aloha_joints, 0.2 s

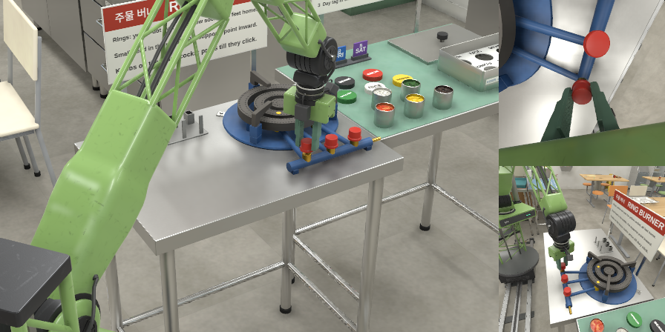R joints 12 45 95 1 41 -4, 893 -170 856, 0 1 -100, -15 -99 -1, 30. Torso joints 577. Base. Camera -737 -646 1842, 80 30 -52, 36 -93 0
[0.204, 0.777, 1.657, 0.015, 0.710, -0.065, 0.29, 0.577, 0.000, 0.000, 0.000]

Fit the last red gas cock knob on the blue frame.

[0.204, 0.795, 1.664, 0.015, 0.685, -0.065, 0.00, 0.577, 0.000, 0.000, 0.000]
